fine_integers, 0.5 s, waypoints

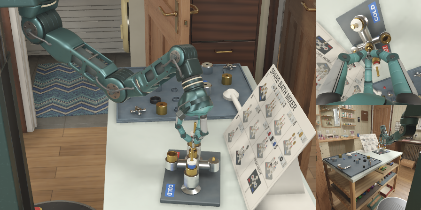R 548 -364 147, 0 0 -100, -45 89 0, 11, tips 0 -13 152, 13 8 152, -12 7 152. Base. Camera 382 -1628 956, 4 87 -48, 100 -5 -1
54776,-36432,14669,7301,-30532,-9,1115,0,-1264,15214,1309,756,15214,-1201,693,15210,0,0,0

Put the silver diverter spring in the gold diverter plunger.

54809,-36389,12505,7298,-30543,-1,0,0,-869,15049,609,356,14814,-603,495,14920,-1,0,-2
